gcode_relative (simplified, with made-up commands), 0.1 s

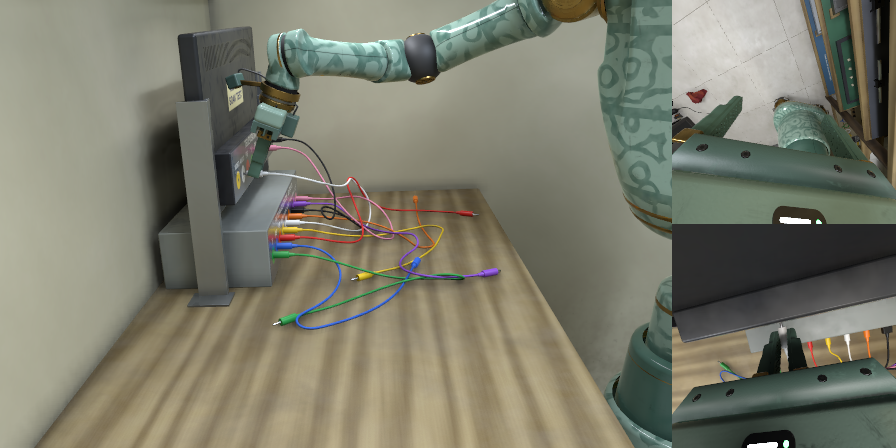R 398 -671 972, 22 -30 -93, -80 -60 0, 11. L 460 242 885, 0 0 -100, 0 -100 0, 110. Base. Camera 1176 181 1230, -72 -62 -31, -64 77 -5

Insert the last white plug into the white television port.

T1 G91 G1 X1.4 Y-1.9 Z0.1 A0.0 B0.0 C0.0 S0.0
